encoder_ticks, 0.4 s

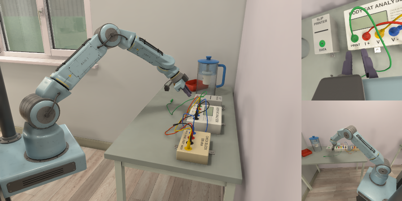R joints -13 47 -19 78 -40 34 67, 761 -64 901, 49 -44 -75, -73 -67 -8, 21. Torso joints 425. Base. Camera -16 -880 1268, 51 78 -35, 84 -55 0
1905,2579,1836,2941,1598,2434,2814,21,425,0,0,2048

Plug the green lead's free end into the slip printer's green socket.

1927,2556,1894,2911,1686,2525,2828,21,425,0,0,2048
